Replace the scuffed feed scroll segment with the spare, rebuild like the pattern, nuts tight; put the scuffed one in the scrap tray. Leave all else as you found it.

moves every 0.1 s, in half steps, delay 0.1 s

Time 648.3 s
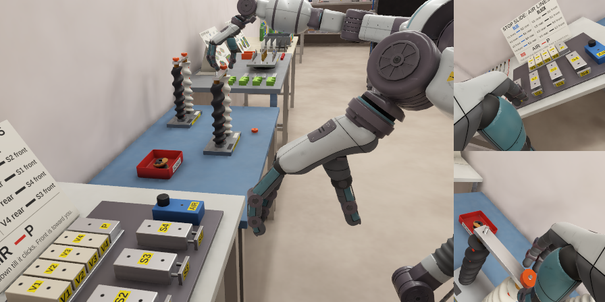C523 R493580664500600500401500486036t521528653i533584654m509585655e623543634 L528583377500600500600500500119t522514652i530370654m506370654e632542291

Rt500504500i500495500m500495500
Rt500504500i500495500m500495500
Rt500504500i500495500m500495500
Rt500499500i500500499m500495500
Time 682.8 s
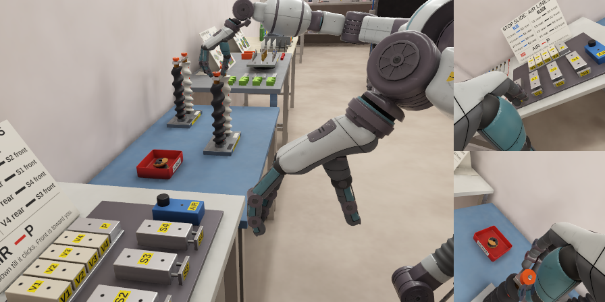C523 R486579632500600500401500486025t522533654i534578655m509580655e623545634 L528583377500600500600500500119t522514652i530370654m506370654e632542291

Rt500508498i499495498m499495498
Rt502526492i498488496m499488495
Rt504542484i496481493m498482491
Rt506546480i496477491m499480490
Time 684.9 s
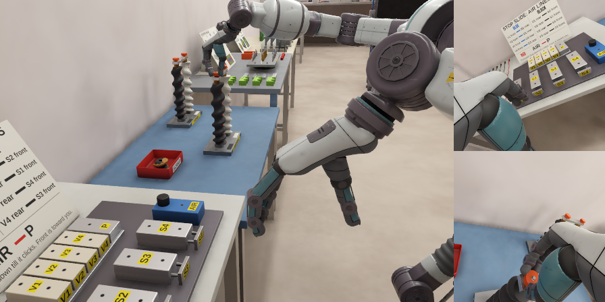C523 R485579631498600500430498571018t514537652i533568653m509584657e618546633 L528583377500600500600500500119t522514652i530370654m506370654e632542291

Rt511544480i498486493m500470485
Rt498526487i499488495m504473487
Rt494512495i499497498m499488493
R518494506t492484503i501517502m499508498
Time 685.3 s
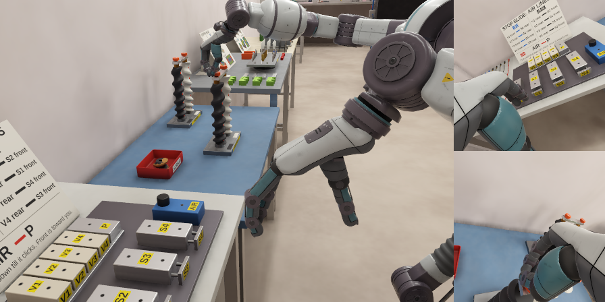C523 R484580631498600500431499572000t531554649i533568652m511576655e616546632 L527583377500600500600500500119t522514652i530370654m506370654e632542291

Rt490464505i503528503m500521500
Rt490458505i502528502m500523500
R513502505t486456503i499518500m499518501
Rt494482500i498507500m498507500
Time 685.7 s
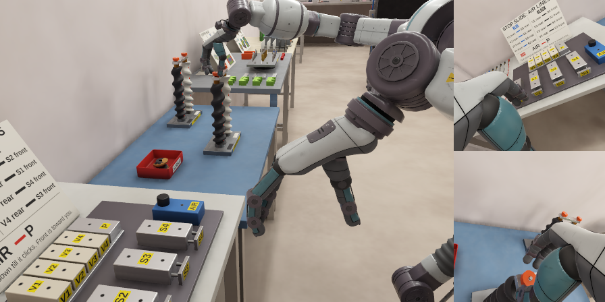C523 R487578632499600500432499573055t523521654i535596655m511598654e617546632 L528583377500600500600500499119t522514652i530370654m506370654e631542291

Rt499499500m499501500
Rt501506500m500499500
Rt502506500
R500496500
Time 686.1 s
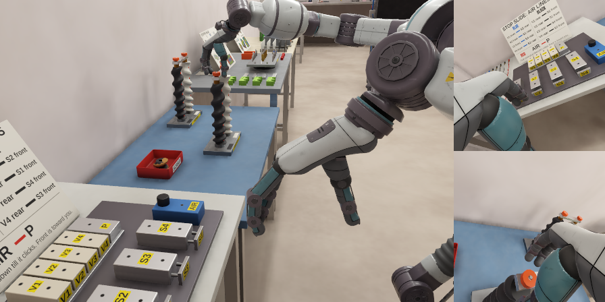C523 R486579632500600500432500573065t521514653i534600655m509601654e617546632 L528583377500600500600500500119t522514652i530370654m506370654e631542291

R502478501
R503456499
R515442490500496500500
R531440479500488500500
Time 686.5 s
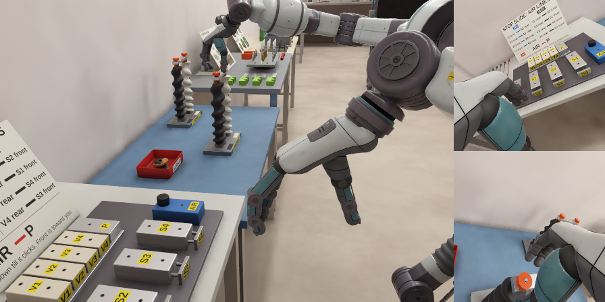C523 R487571631500600500431500572064t521516653i534600655m509600654e616545632 L528583377500600500600500500119t522514652i530370654m506370654e632542291

R558452464501480498500
R576464452498472499500
R587472446498468499500
R589474445498468499500
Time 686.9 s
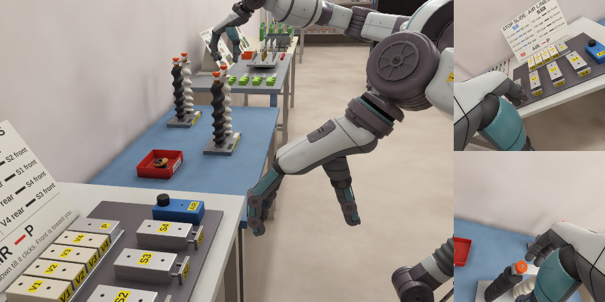C523 R499563624500600501421499561064t521516653i534600655m509600654e626541634 L528583377500600500600500500119t522514652i530370654m506370654e632542291

R589472443498466499500
R589470443497466498500
R589472443497466498500e590472497
R590472444497468498500e587478493
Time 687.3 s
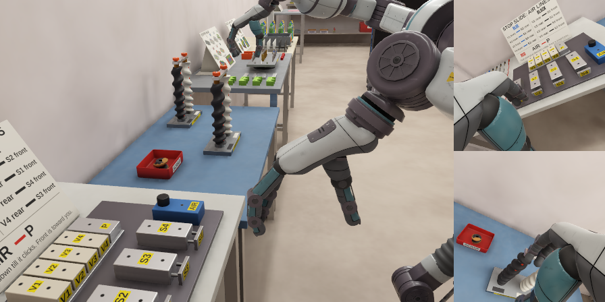C523 R520557610500600502407499537064t521516653i534600655m509600654e651532635 L528583377500600500600500500119t522514652i530370654m506370654e632542291

R588472444496468500500e585480489
R581474448497470498500
R565480459497476498500
R547486472497482498500
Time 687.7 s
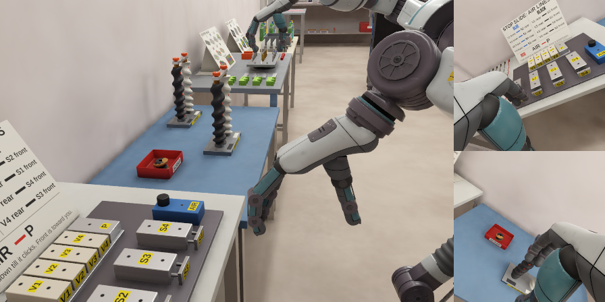C523 R536552600500600502402499519064t521516653i534600655m509600654e664529634 L528583377500600500600500500119t522514652i530370654m506370654e632542291

R522492485
R506498494498496499500
hold
hold
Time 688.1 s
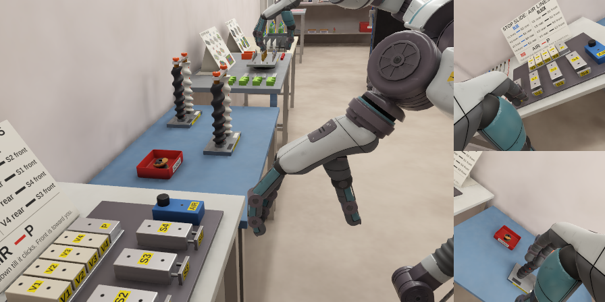C523 R540551597500600501401500512064t521516653i534600655m509600654e670527632 L528583377500600500600500500119t522514652i530370654m506370654e632542291

hold
hold
hold
hold
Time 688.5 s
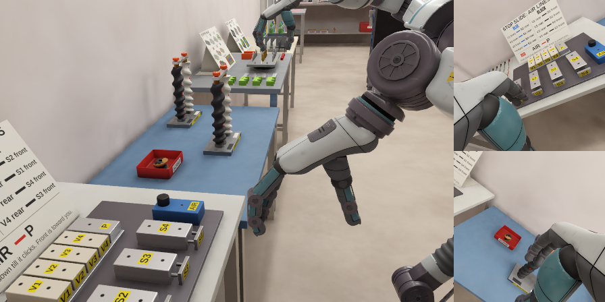C523 R540551597500600500401500512064t521516653i534600655m509600654e670527632 L528583377500600500600500500119t522514652i530370654m506370654e632542291

hold
hold
hold
hold
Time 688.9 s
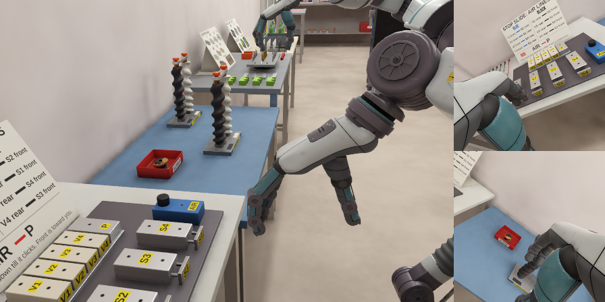C523 R540551597500600500401500512064t521516653i534600655m509600654e670527632 L528583377500600500600500500119t522514652i530370654m506370654e632542291

hold
hold
hold
hold
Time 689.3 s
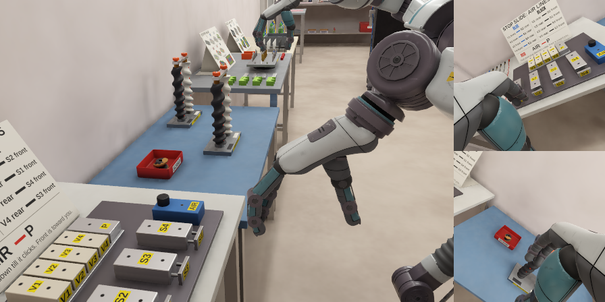C523 R540551597500600500401500512064t521516653i534600655m509600654e670527632 L528583377500600500600500500119t522514652i530370654m506370654e632542291

done
